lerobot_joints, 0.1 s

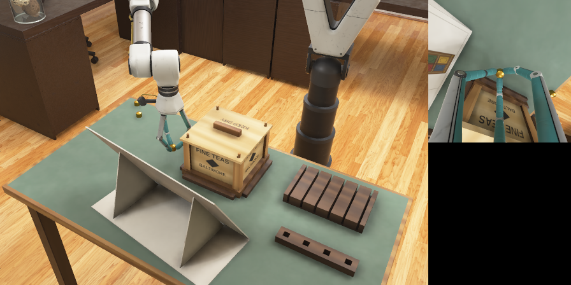R joints 69 78 -93 105 -101 68 36, 397 -387 852, 0 0 -100, -99 12 0, 16, tips 0 -14 199, 13 8 199, -12 7 198. Torso joints 437. Base. Camera 1285 149 1691, -71 -32 -62, -41 91 0
{"j1.pos": 68.6, "j2.pos": 78.0, "j3.pos": -92.6, "j4.pos": 104.9, "j5.pos": -101.4, "j6.pos": 68.1, "j7.pos": 36.4, "grip.pos": 9, "thumb_x.pos": 0.0, "thumb_y.pos": -14.3, "thumb_z.pos": 198.5, "index_x.pos": 12.9, "index_y.pos": 7.7, "index_z.pos": 199.3, "middle_x.pos": -12.2, "middle_y.pos": 6.9, "middle_z.pos": 198.4, "t1.pos": 437.2, "forward.pos": 0.0, "left.pos": 0.0, "turn_left.pos": 0.0}

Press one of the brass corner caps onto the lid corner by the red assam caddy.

{"j1.pos": 73.7, "j2.pos": 79.6, "j3.pos": -87.9, "j4.pos": 109.6, "j5.pos": -98.0, "j6.pos": 77.6, "j7.pos": 37.9, "grip.pos": 1, "thumb_x.pos": 0.0, "thumb_y.pos": -6.5, "thumb_z.pos": 195.9, "index_x.pos": 0.9, "index_y.pos": 0.0, "index_z.pos": 194.4, "middle_x.pos": -1.8, "middle_y.pos": 1.9, "middle_z.pos": 194.5, "t1.pos": 437.2, "forward.pos": 0.0, "left.pos": -0.1, "turn_left.pos": 0.0}
